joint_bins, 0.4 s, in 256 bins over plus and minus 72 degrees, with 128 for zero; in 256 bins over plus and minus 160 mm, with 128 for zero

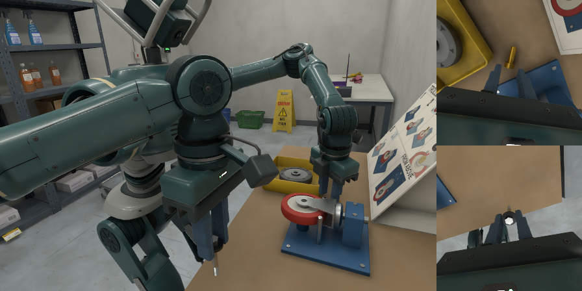R joints 96 76 -78 122 -79 104 -125, 352 -325 173, 0 0 -100, -13 -99 0, 25. L joints 105 13 -118 86 -74 76 -67, 472 67 44, -4 15 -99, 72 -68 -13, 31. Torso joints 372. Base. Camera 500 -570 419, -44 83 -35, 89 44 -7

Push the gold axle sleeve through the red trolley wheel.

128 128 128 128 128 128 128 0 125 128 126 128 125 125 129 72 128 128 128 128
